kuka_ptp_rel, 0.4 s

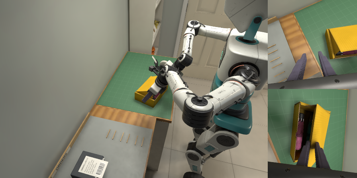R joints 93 3 -105 105 58 -86 23, 457 33 135, 53 -6 -85, 84 -9 53, 17. L joints 103 66 -111 128 65 -65 62, 464 257 162, 44 -5 -90, -11 -99 0, 40. Torso joints 381. Base. Camera 215 923 851, 34 -67 -66, -89 -46 1

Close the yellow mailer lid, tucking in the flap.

R: PTP_REL {A1 -2.50, A2 -6.95, A3 -9.95, A4 3.09, A5 -13.78, A6 -6.06, A7 14.51}
R: GRIP(15.4)
L: PTP_REL {A1 0.17, A2 0.07, A3 0.09, A4 0.14, A5 0.16, A6 -0.17, A7 -0.02}
SET_torso({t1 -1.1})
